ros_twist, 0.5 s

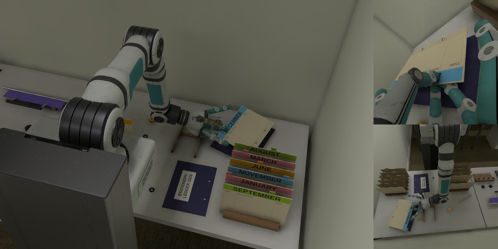R 606 -221 64, 16 -95 -27, 2 28 -96, 0, tips 0 -5 144, 89 -29 145, 5 6 147, -5 6 147, -95 -31 143. Base. Camera -487 -351 1135, 70 18 -69, 27 -96 2

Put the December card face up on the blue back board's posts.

twist: {linear: {x: -0.002, y: -0.007, z: -0.031}, angular: {x: 0.22, y: -0.08, z: 0.01}}
gripper: {position: 0.030}
thumb: {thumb_x: 0.000, thumb_y: 0.000, thumb_z: 0.000}
index: {index_x: 0.000, index_y: 0.000, index_z: 0.000}
middle: {middle_x: 0.000, middle_y: 0.000, middle_z: 0.000}
ring: {ring_x: 0.000, ring_y: 0.000, ring_z: 0.000}
little: {little_x: 0.000, little_y: 0.000, little_z: 0.000}
cmd_vel: {linear: {x: 0.000, y: 0.000}, angular: {z: 0.000}}
